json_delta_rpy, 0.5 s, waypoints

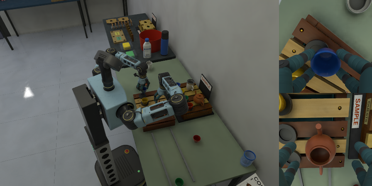R 423 -59 1004, 0 0 -100, 95 -31 0, 97, tips 19 -56 131, 19 56 131, -19 56 131, -19 -56 131. L 386 162 968, 2 0 -100, 94 34 2, 34, tips 19 25 131, 19 -25 131, -19 -25 131, -19 26 131. Base. Camera -203 -870 2072, 34 63 -70, 86 -51 -4

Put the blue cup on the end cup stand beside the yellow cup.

{"right": {"position": {"x": 0.3, "y": 0.2, "z": -0.2}, "thumb": {"thumb_x": 0.0, "thumb_y": 0.1, "thumb_z": 0.0}, "middle": {"middle_x": 0.0, "middle_y": 0.1, "middle_z": 0.0}, "ring": {"ring_x": 0.0, "ring_y": -1.0, "ring_z": -0.2}}, "left": {"position": {"x": -19.8, "y": -9.3, "z": -8.3}, "rotation": {"roll": -0.3, "pitch": 0.9, "yaw": 0.0}, "grip": 0.17, "thumb": {"thumb_x": -0.2, "thumb_y": -1.6, "thumb_z": -0.2}, "index": {"index_x": 0.0, "index_y": 3.4, "index_z": -0.8}, "middle": {"middle_x": 0.0, "middle_y": 3.6, "middle_z": -0.8}, "ring": {"ring_x": 0.0, "ring_y": -4.2, "ring_z": -0.8}}, "base": {"forward": 0.0, "left": -0.1, "turn_left": 0.0}}
